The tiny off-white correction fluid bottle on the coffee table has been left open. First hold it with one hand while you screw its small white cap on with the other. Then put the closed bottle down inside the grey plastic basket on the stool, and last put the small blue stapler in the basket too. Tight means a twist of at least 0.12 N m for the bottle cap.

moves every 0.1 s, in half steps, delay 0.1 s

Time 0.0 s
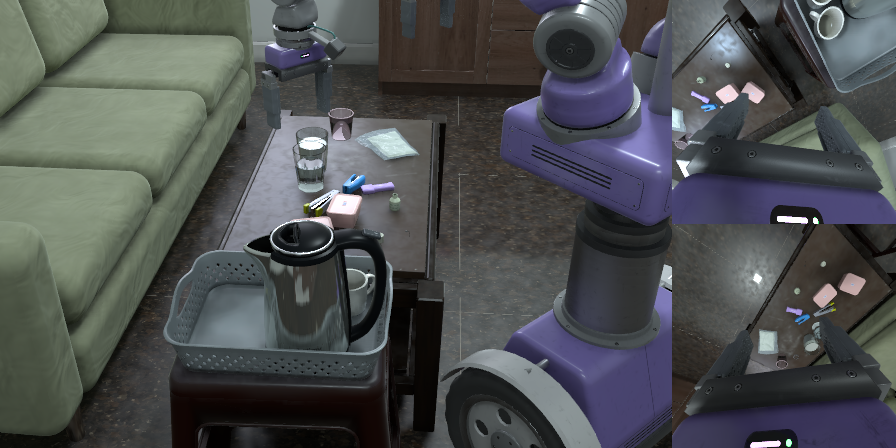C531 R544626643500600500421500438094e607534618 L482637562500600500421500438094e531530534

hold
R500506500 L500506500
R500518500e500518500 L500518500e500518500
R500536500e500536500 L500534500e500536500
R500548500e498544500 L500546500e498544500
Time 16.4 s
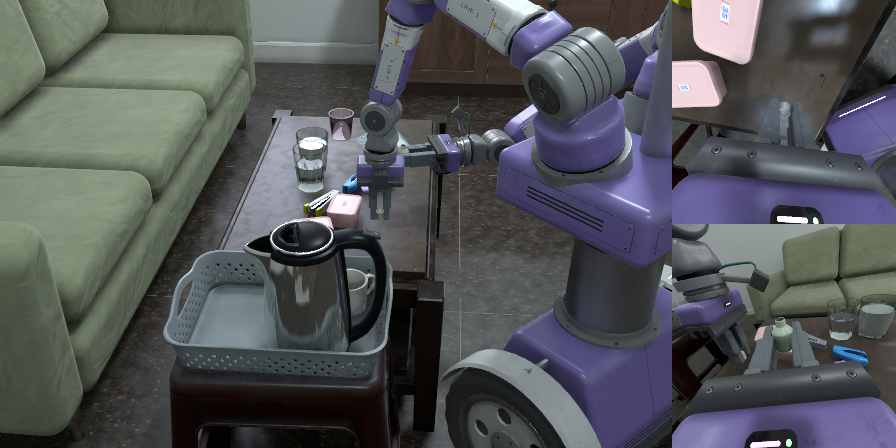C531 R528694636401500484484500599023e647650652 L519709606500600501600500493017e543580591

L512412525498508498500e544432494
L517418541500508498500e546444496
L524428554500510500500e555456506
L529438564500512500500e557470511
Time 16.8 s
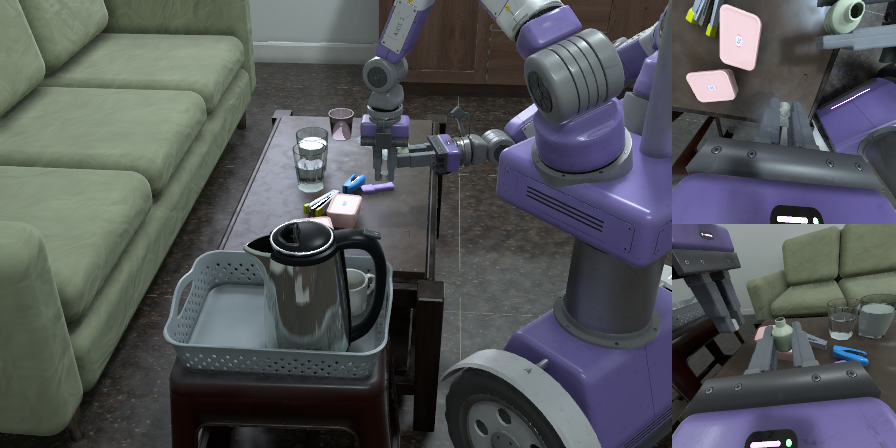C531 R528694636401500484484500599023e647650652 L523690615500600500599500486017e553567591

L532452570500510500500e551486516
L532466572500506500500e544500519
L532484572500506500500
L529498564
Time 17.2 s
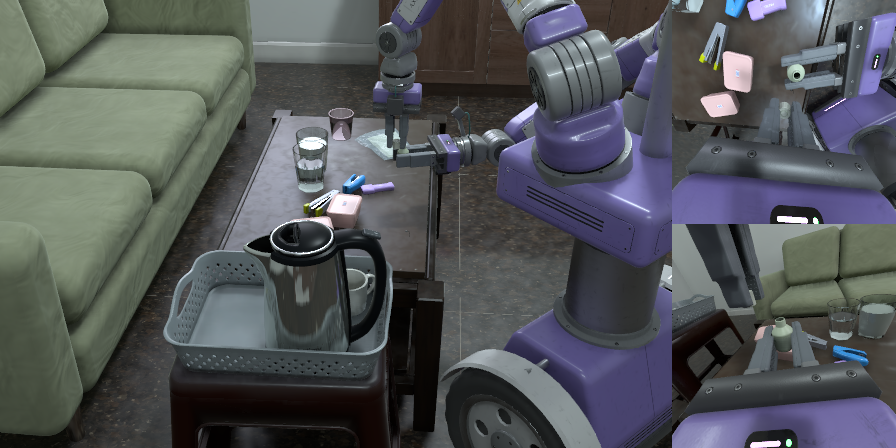C531 R528694636401500484484500599023e647650652 L530682631500600500598500480017e564567595

L519512543500502500500
L508518519
L502514506
hold
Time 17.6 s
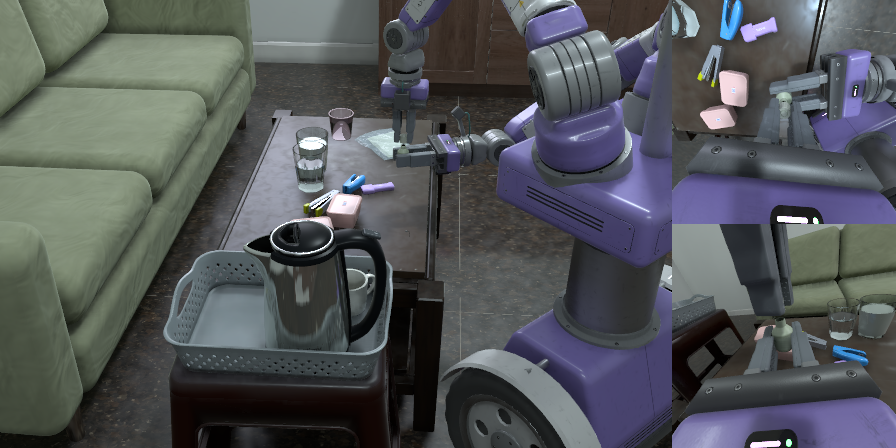C531 R528694636401500484484500599023e647650652 L533685636500600500598500479017e566570598

hold
hold
L498502500
L498506502
L500510502
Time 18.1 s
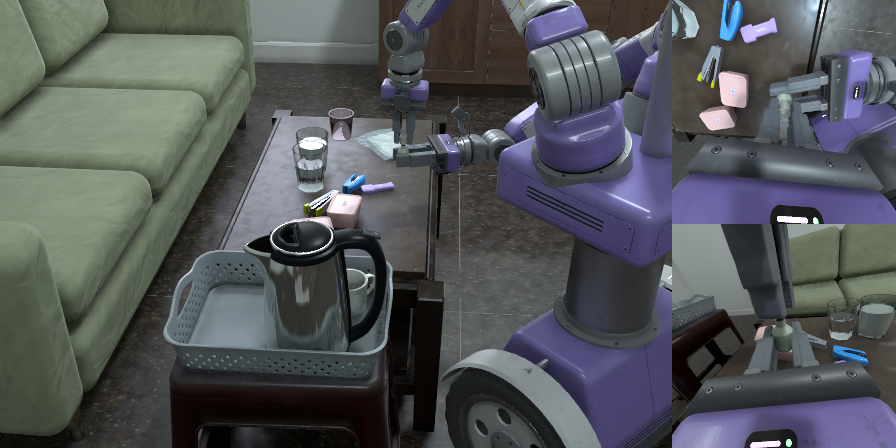C531 R528694636401500484484500599023e647650652 L533686637500600500598500479017e566571599

L500510500
L500510500
L500508500
R500500500 L500504500
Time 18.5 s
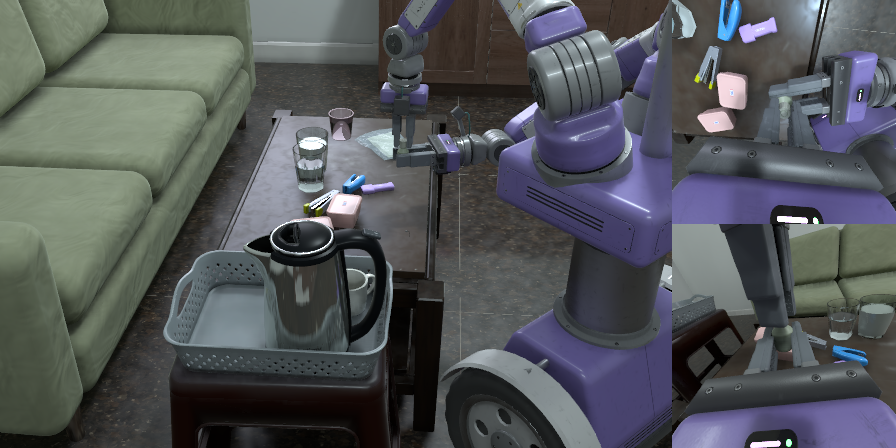C531 R528695636401500484484499599023e647650652 L533688637500600500598500479017e565573599

hold
L500502500
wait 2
L500502500500512500500
L500502500500534500500
L500502500502558500500
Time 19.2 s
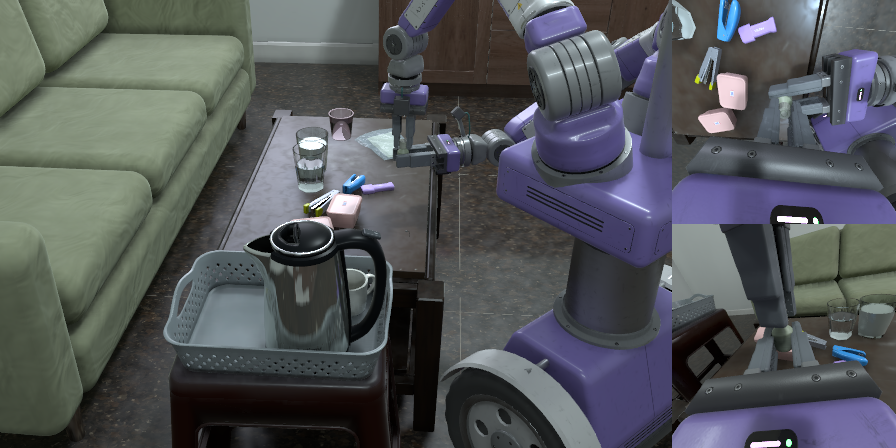C531 R528695636401500484484499599023e647650652 L533688637500600499597500476017e565573599

L500502500502578500500
L500502500500588500500
L500502500500592500500
L500500500502592500500
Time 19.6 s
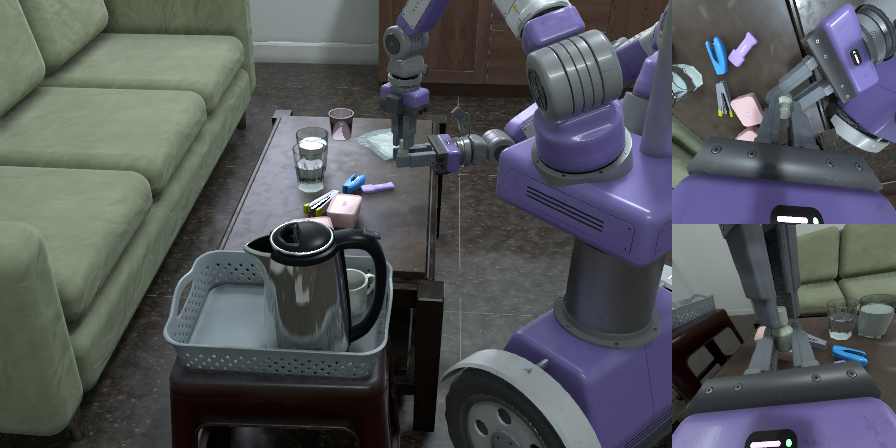C531 R528695636401500484484499599023e647650652 L533688637500600499564499423017e559572596

L500502500502592500500
L500502500500590500500
L500500500500590500500
L500500500500590500500
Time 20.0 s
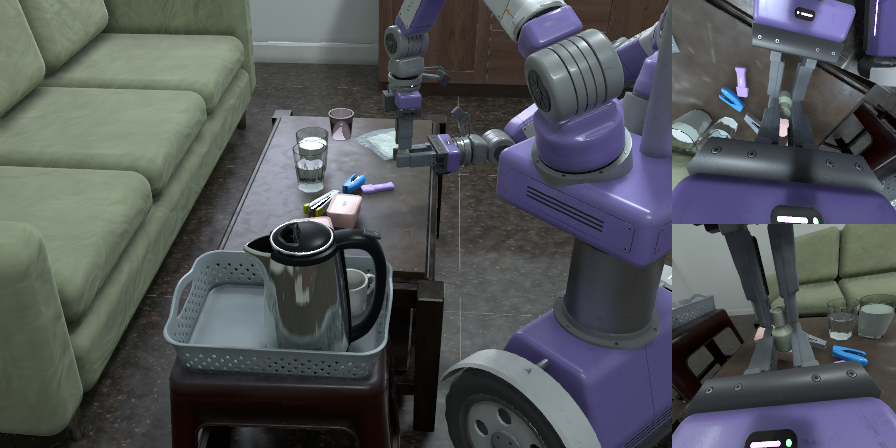C531 R528694636401500484484499599023e647650652 L533688637500600500499500400017e553571593

L500502500500590500500
L500502500502590500500
L500502500502590500500
L500502500500590500500
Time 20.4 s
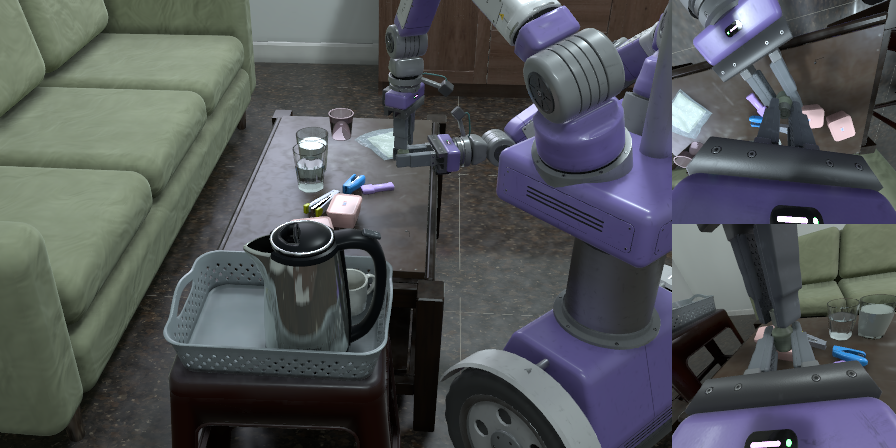C531 R528694636401500484484499599023e647650652 L533688637500600500435500424017e547572590

R500500500498500500500 L500502500500590500500
L500502500500590500500
L500502500500590500500
L500502500500590500500
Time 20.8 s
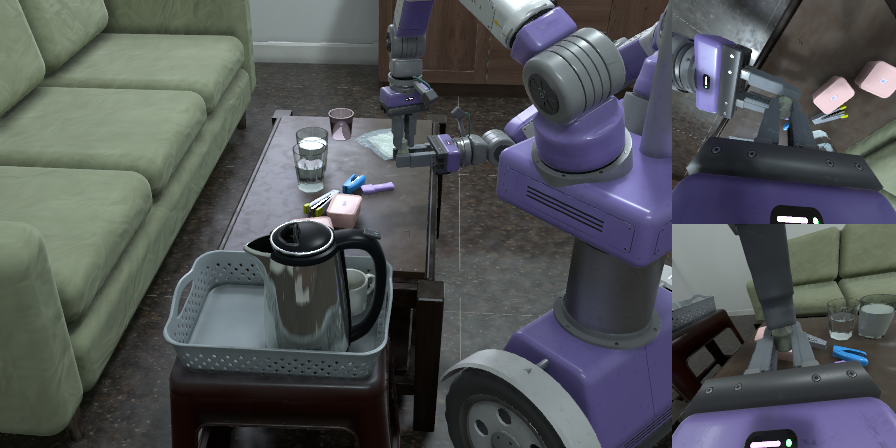C531 R528694636401500484484500599023e647651652 L533688637500600500401500483017e542574587

L500502500500590500500
L500502500502590500500
L500502500502590500500
L500502500500590500500
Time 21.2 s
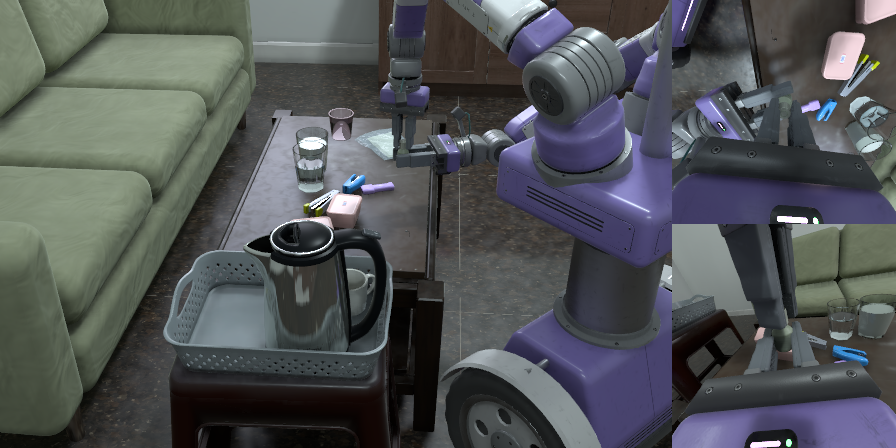C531 R528695636401500484484500599023e647650652 L533688637500600500413500550017e536576584

L500502500500590500500
L500502500500590500500
L500502500500590500500
L500502500502590500500
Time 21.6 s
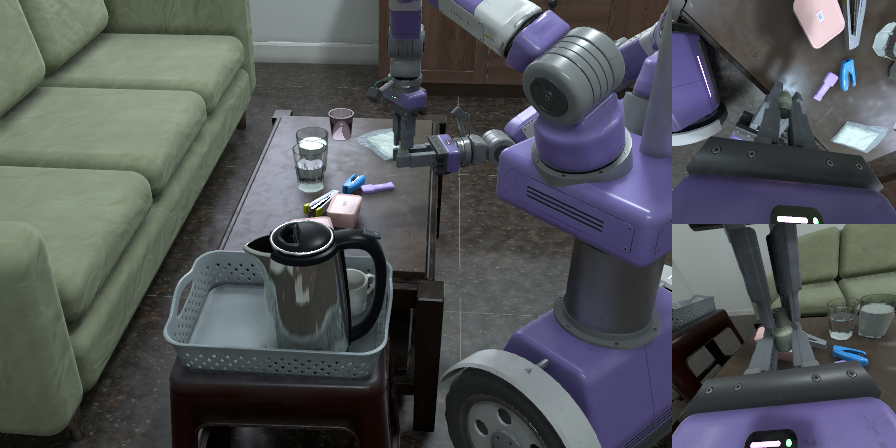C531 R528695636401500484484500599023e647650652 L533688637500600499466501594017e532579582

L498502500502590500500
L500502500500590500500
L500502500500590500500
L500502500502590500500
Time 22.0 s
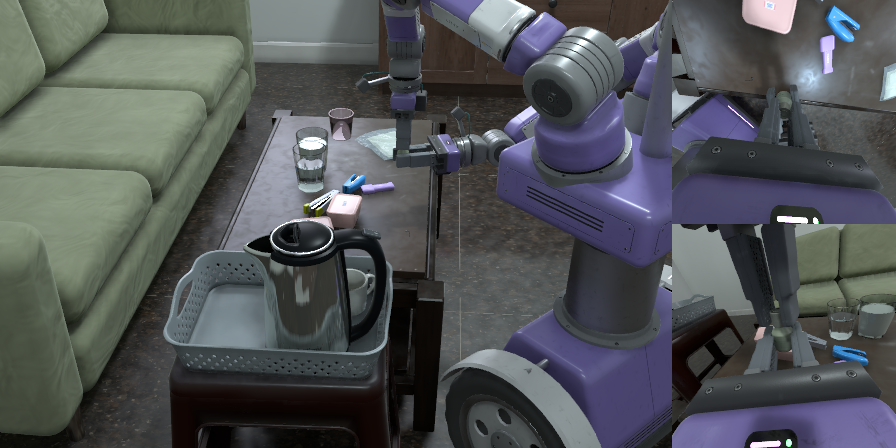C531 R528695636401500484484500599023e647650652 L533688637500600499534501594017e528582579

L500502500502578500500
L500502500500564500500
R500498500500500500504 L500500500500540500500
hold
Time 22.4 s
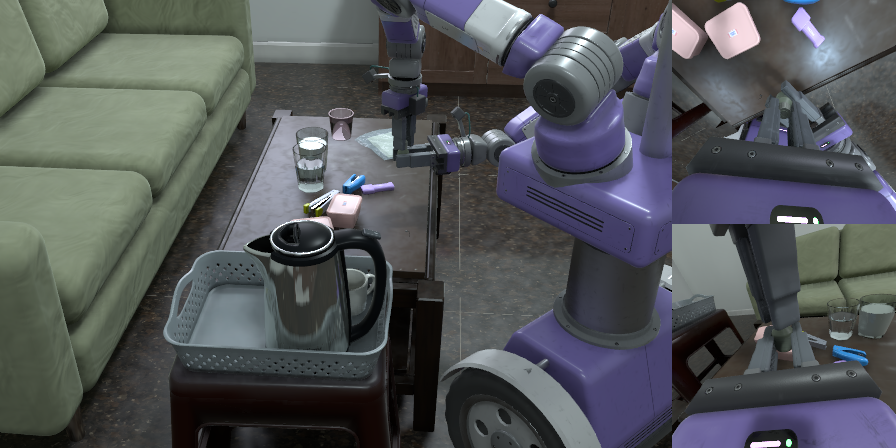C531 R528695636401500484484500599023e647650652 L533688637500600500578500563017e526584577

L500502502500502500500
L500502502
hold
hold
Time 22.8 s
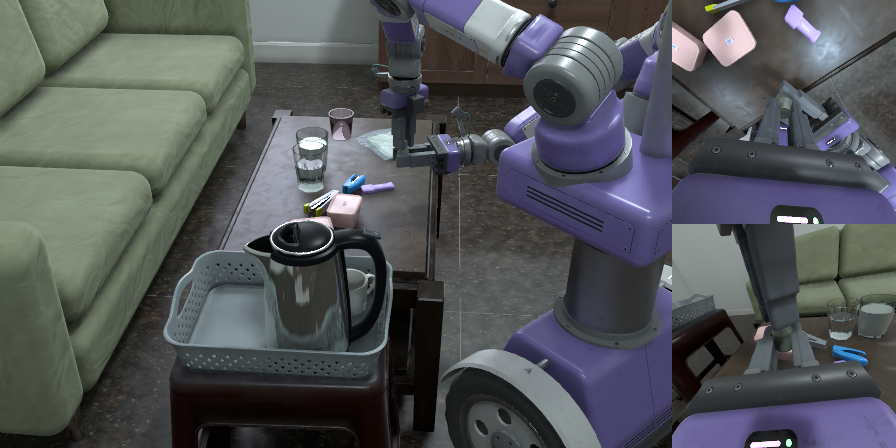C531 R528694636401500484484500599023e647650652 L533688637500600499580500560017e526584578

hold
L500500500500500500510
hold
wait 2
L500500500500492500500
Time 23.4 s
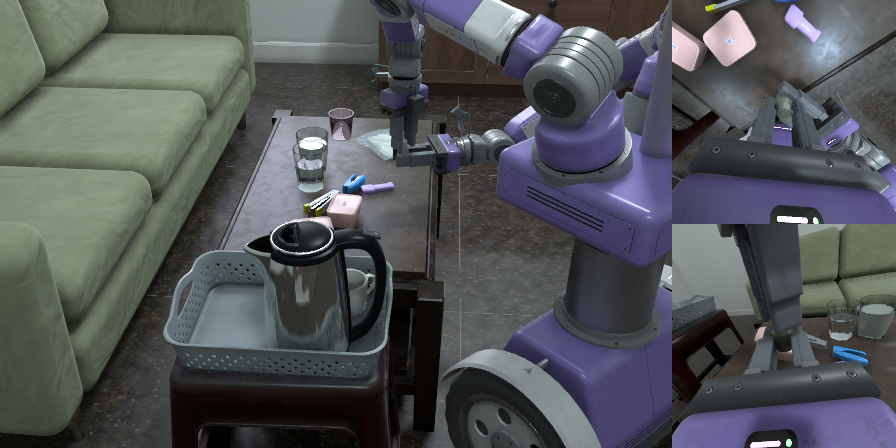C531 R528694636401500484484500599023e647650652 L533688637500600499580500560027e526584578

L500500500502472500500
L500500502502446500500
L500500500500420500500
L500500500500400500500
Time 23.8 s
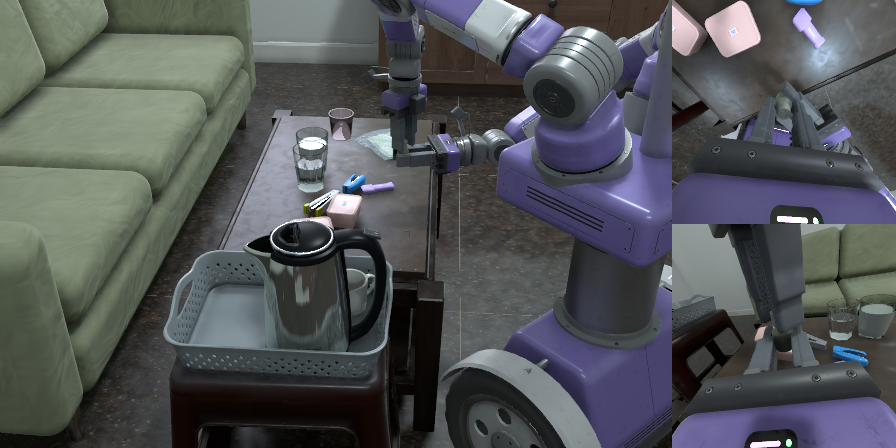C531 R528694636401500484484500599023e647650652 L533688637500600500558500581027e528582579

L500500500500392500500
L500500500500392500500
L500500500498392500500
L500498500498392500500
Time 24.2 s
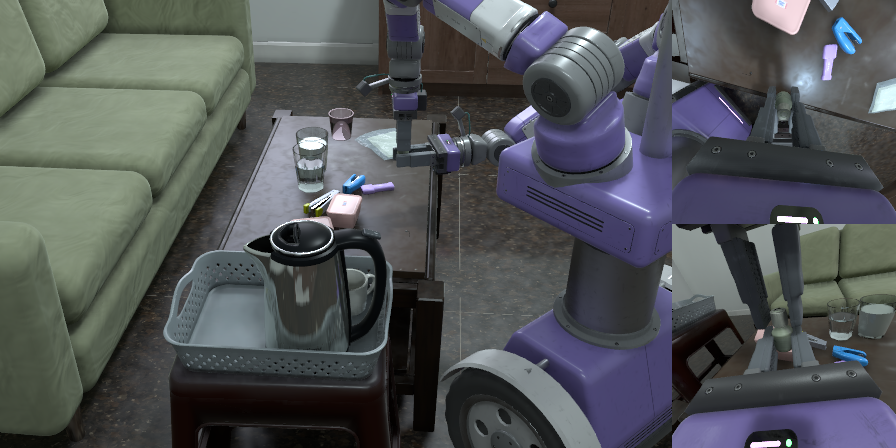C531 R528694636401500484484500599023e647650652 L533688637500600500481500598027e533578582

L500498500500390500500
L500500500500390500500
L500500500500392500500
L500500500500392500500
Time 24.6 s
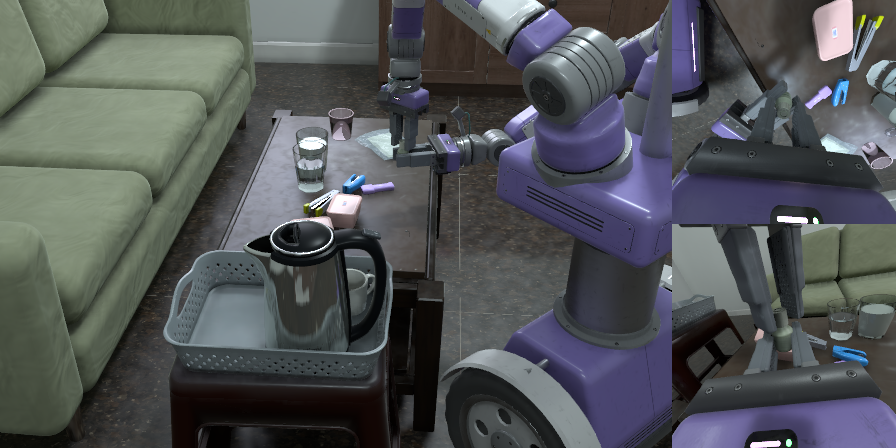C531 R528694636401500484484500599023e647650652 L533688637500600500414500551027e539575586

L500500500500392500500
L500500500500392500500
L502500500500392500500
L502500500500392500500
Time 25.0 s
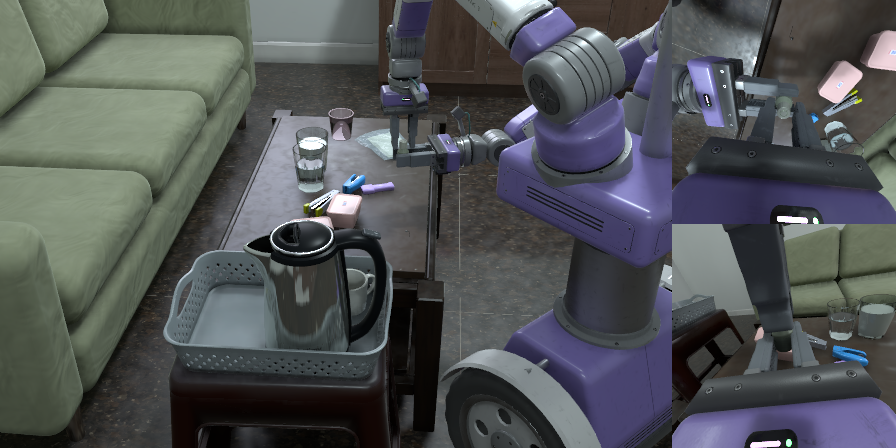C531 R528694636401500484484500599023e647650652 L533688637500600500404500470027e545572589

L500500500500392500500
L500500500500392500500
L500498500500392500500
L500498500500392500500
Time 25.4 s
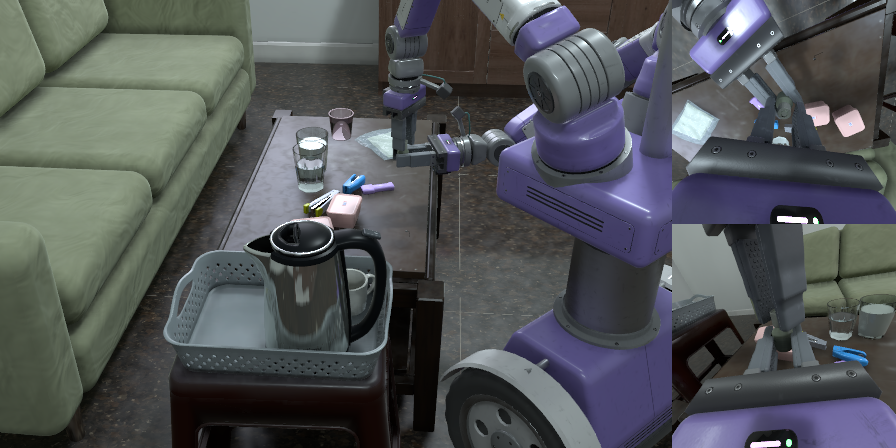C531 R528694636401500484484500599023e647650652 L533688637500600500458500409027e552571593

L500500500500394500500e523500512
L500500500500400500500
L500500500500420500500
L500500500500444500500
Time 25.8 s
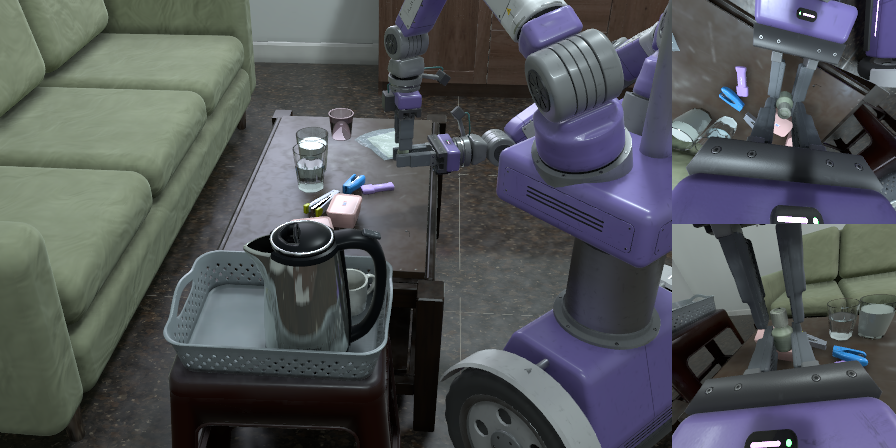C531 R528694636401500484484500599023e647650652 L533688637500600500534500406027e558571596

L500500500500472500500
hold
hold
L500500500500502500485
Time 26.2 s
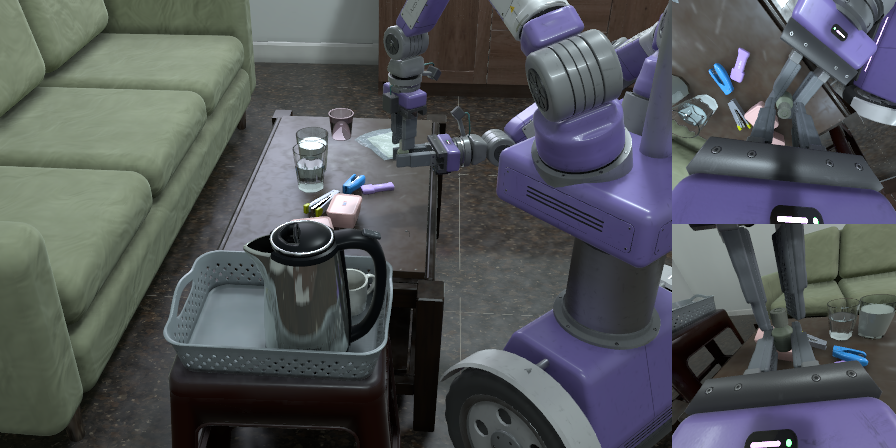C531 R528694636401500484484500599023e647650652 L533688637500600500551500414027e559571596

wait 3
L500500500
hold
L500500500500500500493
L500500500500500500504
hold
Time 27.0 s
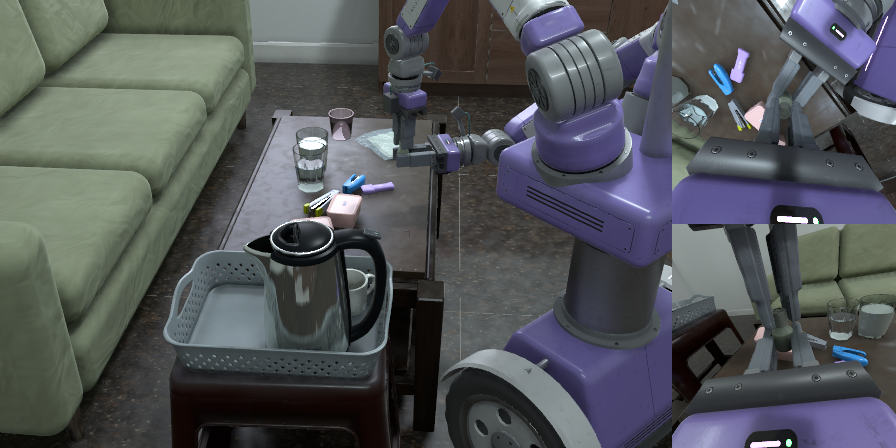C531 R528694636401500484484500599023e647650652 L533688637500600500550500414017e559571596

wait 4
L500500500500524500500
L500500500500550500500
L500500500500574500500
L500500500500592500500
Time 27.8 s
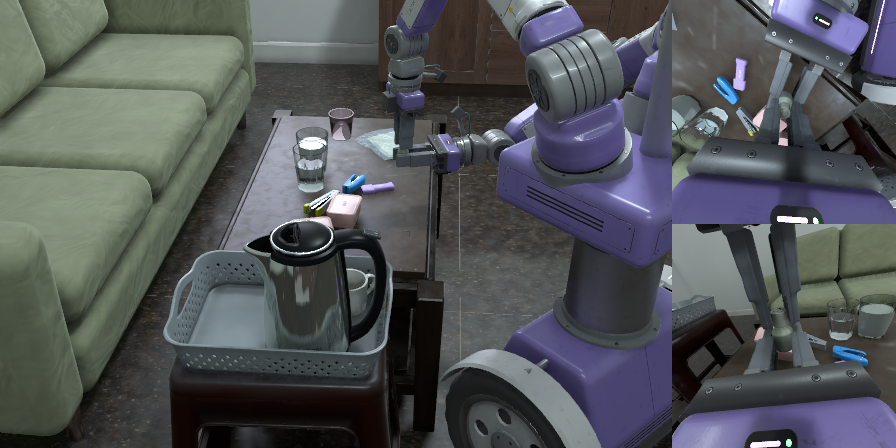C531 R528694636401500484484500599023e647650652 L533688637500600500518500402017e556571595

L500500500500598500500
L500500500500600500500
L500500500500602500500
L500500500500602500500
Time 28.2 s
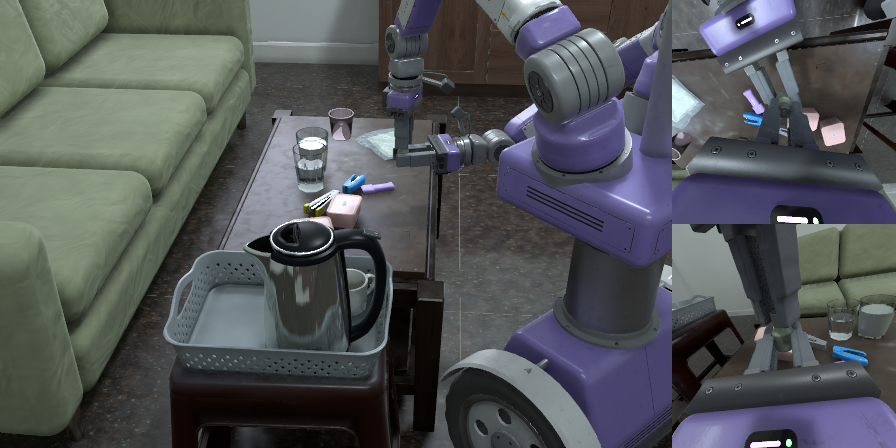C531 R528694636401500484484500599023e647650652 L533688637500600500444500417017e549571591

L498500500500600500500
L498500500500600500500
L500500500500602500500
L500500500500602500500
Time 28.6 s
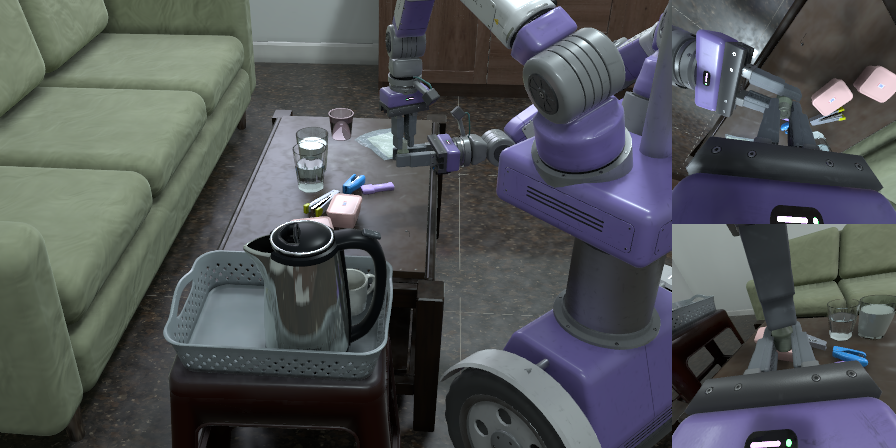C531 R528694636401500484484499599023e647650652 L533688637500600500404500471017e544573589

L500500502500600500500
L500500502502600500500
L500500500502602500500
L500500500502602500500
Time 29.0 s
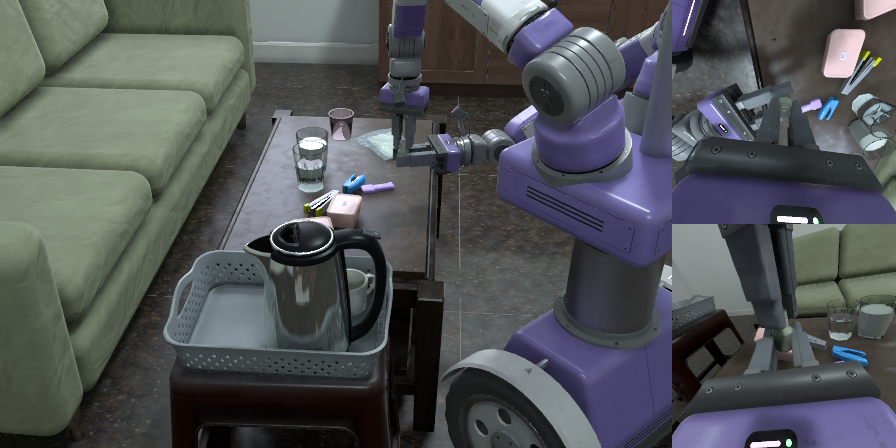C531 R528694636401500484484499599023e647650652 L533688637500600500412501547017e538575585

L500500500500600500500
L500500502502600500500
L500500502502602500500
L500500500502600500500
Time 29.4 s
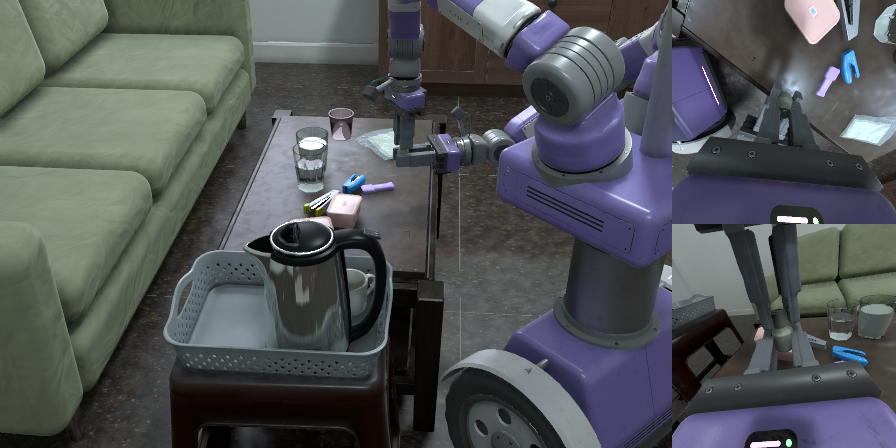C531 R528694636401500484484499599023e647650652 L533688637500600499480501598017e532579581

L500500500502588500500
L500500500502576500500
L500500500500566500500
L500500500500558500500
